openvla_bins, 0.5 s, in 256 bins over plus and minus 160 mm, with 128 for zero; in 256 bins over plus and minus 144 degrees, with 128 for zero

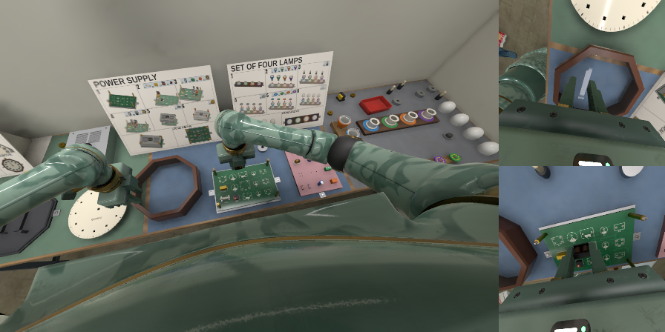R -41 -3 598, 0 45 89, 98 -19 9, 27. L -358 95 532, -1 46 89, -21 -87 45, 23. Base. Camera 628, 0 -45 -89

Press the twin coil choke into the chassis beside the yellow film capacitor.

82 154 156 128 128 128 37 128 128 128 128 128 128 53 128 128 128
